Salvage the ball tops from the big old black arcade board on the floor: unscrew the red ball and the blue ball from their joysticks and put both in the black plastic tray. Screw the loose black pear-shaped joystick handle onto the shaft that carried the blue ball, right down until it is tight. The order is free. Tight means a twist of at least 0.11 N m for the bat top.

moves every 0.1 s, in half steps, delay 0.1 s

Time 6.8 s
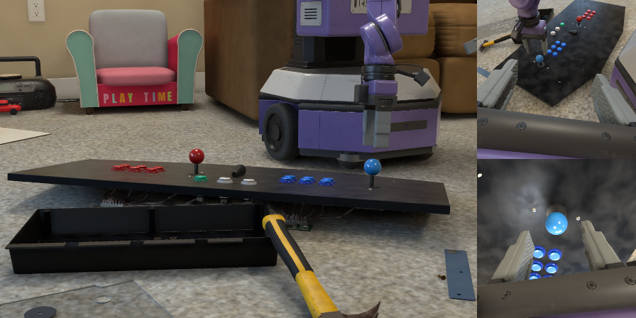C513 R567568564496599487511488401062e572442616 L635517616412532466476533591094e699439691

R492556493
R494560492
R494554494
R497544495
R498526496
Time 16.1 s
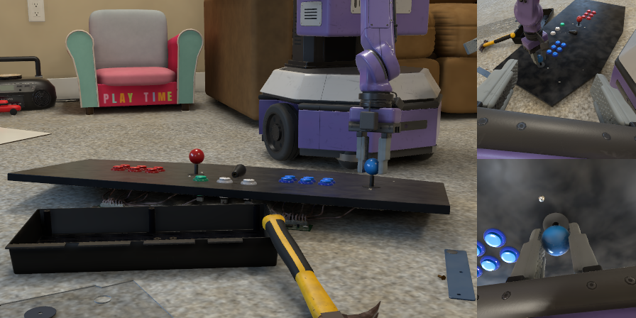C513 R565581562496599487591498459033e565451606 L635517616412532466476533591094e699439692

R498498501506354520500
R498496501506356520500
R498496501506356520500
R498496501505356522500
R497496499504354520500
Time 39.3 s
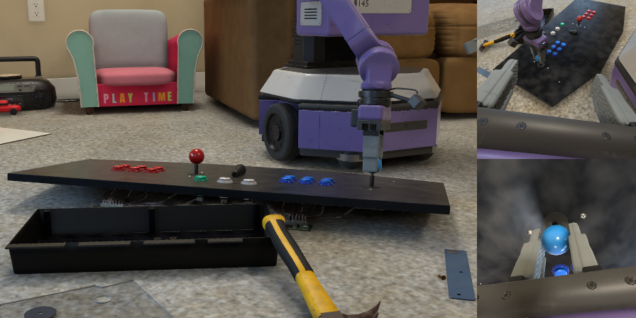C513 R565580562497599487460487409037e523459594 L635517616412532466476533591094e699439691

hold
hold
R501502502500512500500
R501502502499554494500
R500500500496600488500
R499500498495634482500e533480503
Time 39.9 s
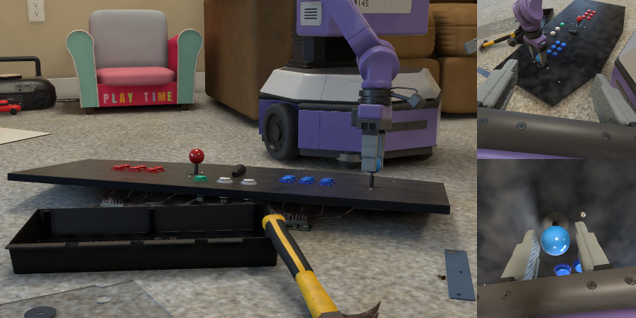C513 R566580562496599487452487413047e524458594 L635517616412532466476533591094e699439691

R500500500494644480500
R500500500494646480500
R501500502494646480500
R500498500495646482500e552480508
R500500500495646482500
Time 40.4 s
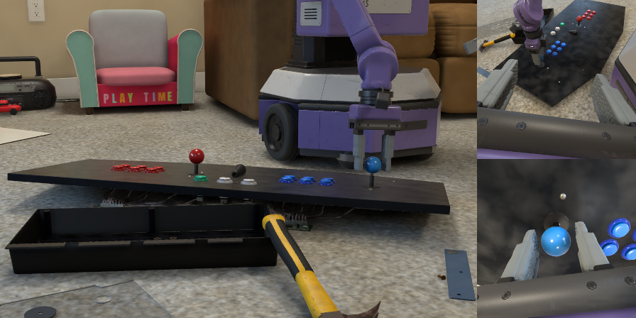C513 R565580562497599487400496498047e533454595 L635517616412532466476533591094e699439691

R500500500495646482500
R500500500494646480500
R500498500494646480500
R500500500494646480500
R500500500495644482500
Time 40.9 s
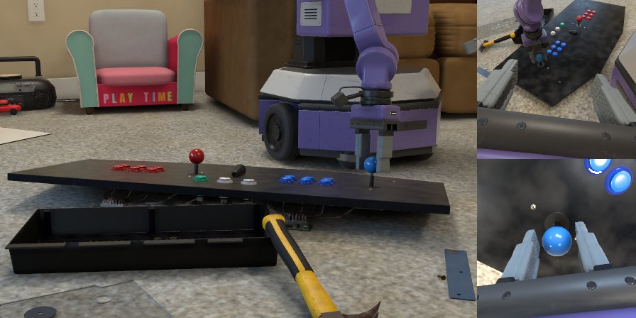C513 R565580562497599487454510588047e545450598 L635517616412532466476533591094e699439692

R500500500495644482500
R500500500495644482500
R500500500494646480500
R500500500494646480500
R500500500494646480500
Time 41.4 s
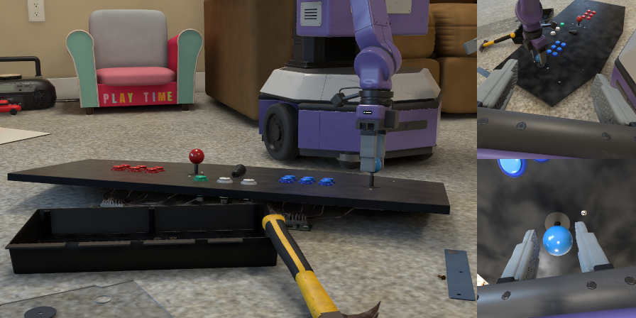C513 R565580562496599487558513580047e555449602 L635517616412532466476533591094e699439692

R500500500495644482500
R500500500495644482500
R500500500494644480500
R500500500494646480500
R500502500494646480500
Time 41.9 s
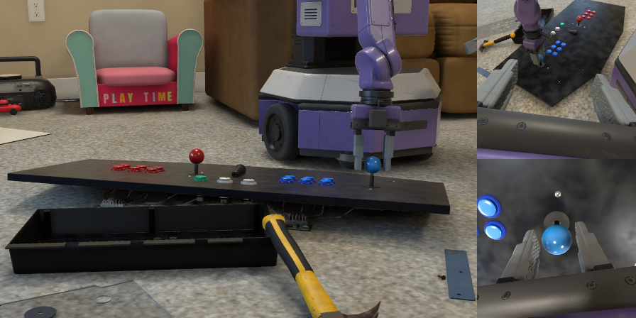C513 R565580562496599487599502484047e562450605 L635517616412532466476533591094e699439692

R500500500494644480500
R500500500494644480500
R500500500495634482460
R500500500496592488460
R502500499497546495466
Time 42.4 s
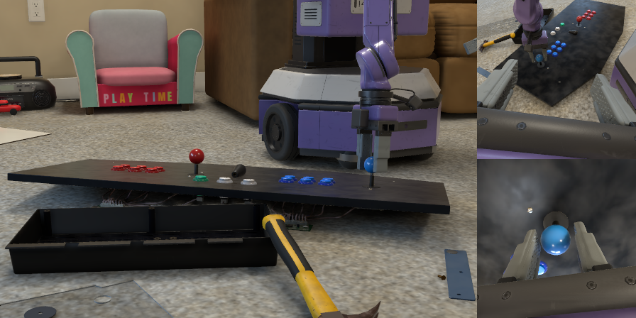C513 R565580562496599487531489406034e568451608 L635517616412532466476533591094e699439692

R502500499499512498500
R502500499500490500500
R500500500501446506500
R500500500504400512500
R500500500505366518500
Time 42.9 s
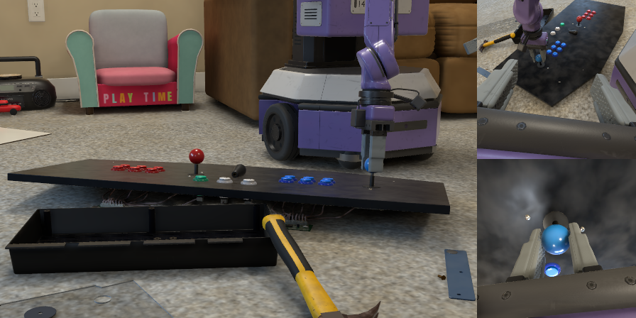C513 R565580562496599487520488403033e570452609 L635517616412532466476533591094e699439692

R500500500508356519500
R501500502506354520500
R500500500506354520500
R498500501506354520500
R498500501506356520500
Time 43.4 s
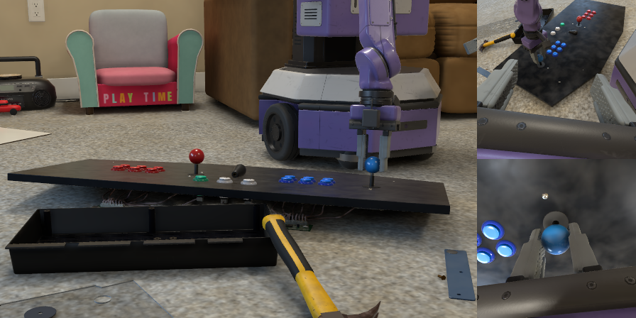C513 R566580562497599486595499469033e563450605 L635517616412532466476533591094e699439692

R498498501507356521500
R498498501507356521500
R497498499507354521500
R497498499506354520500
R497498499504354520500
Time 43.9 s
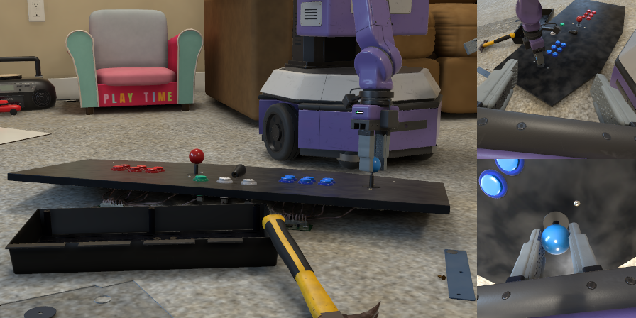C513 R566580562497599487571511570033e555449602 L635517616412532466476533591094e699439692

R497498499504354520500
R497498499504354520500
R499498498504356520500e449506484
R499498498503356519500
R499498498505356518500
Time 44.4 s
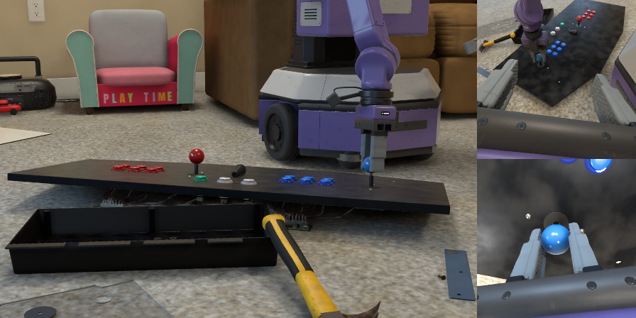C513 R565580563496599488468511594033e546450599 L635517616412532466476533591094e699439692

R499498498505354518500
R499498498505354518500
R500496500505354518500
R500496500506354520500
R500496500506354520500
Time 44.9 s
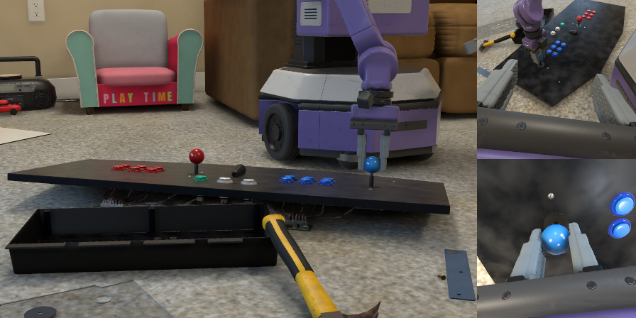C513 R565580562496599487401498514033e533453596 L635517616412532466476533591094e699439692

R500496500506354520500
R500496500505356518500
R500496500505366518500e461520498
R500496500504408512500
hold
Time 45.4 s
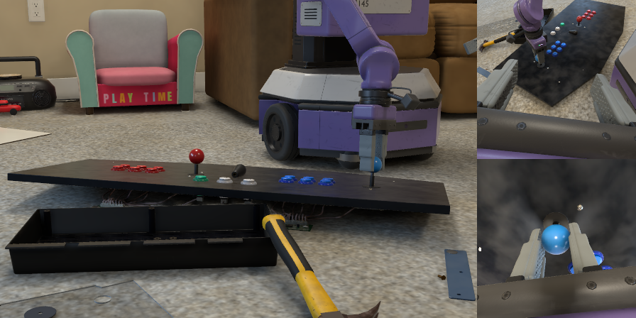C513 R565580562496599487434488426033e524458595 L635517616412532466476533591094e699439692

hold
R500496500500498500500
hold
hold
R500496500500500500514
hold
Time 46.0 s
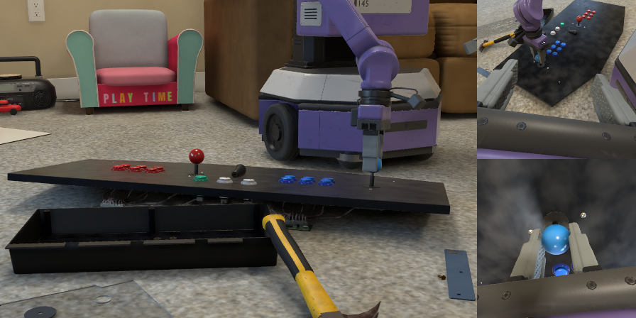C513 R565580562497599487460487409033e522459594 L635517616412532466476533591094e699439691

R500498500
hold
R500502500500512500500
R500500500497554495500
R500500500495600487500
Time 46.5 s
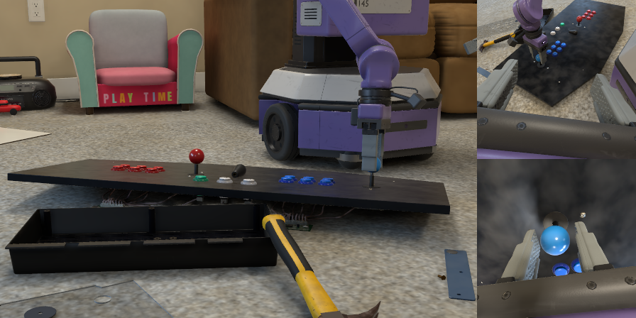C513 R565580562497599487460487409047e522459594 L635517616412532466476533591094e699439692

R500500500495632482500
R500500500494644480500e536478504
R500500500494646480500
R500500500495646482500
R500500500495646482500
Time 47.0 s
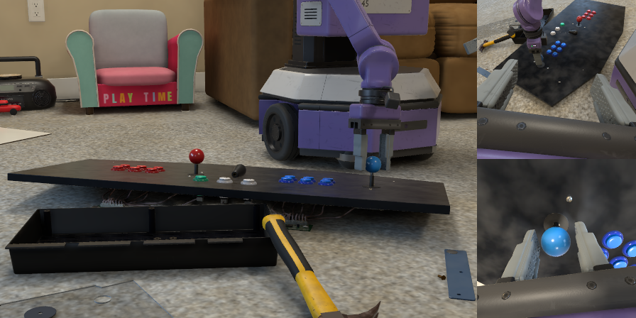C513 R565580562497599487403494477047e529455595 L635517616412532466476533591094e699439691

R500498500495646482500
R500500500494646480500
R500500500494646480500
R500500500494646480500
R500500500495646482500
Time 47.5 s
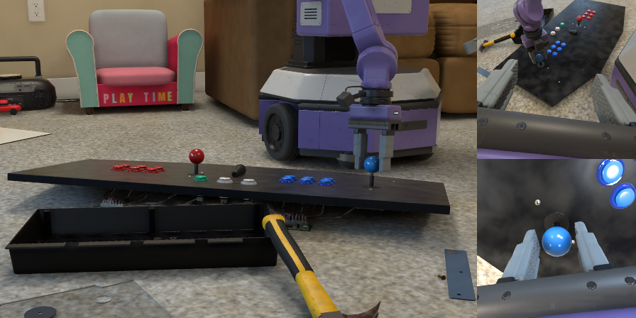C513 R565580562497599487435508576047e542450597 L635517616412532466476533591094e699439691

R500500500495644482500
R500500500495644482500
R500500500494644480500
R500500500494646480500
R500500500494646480500
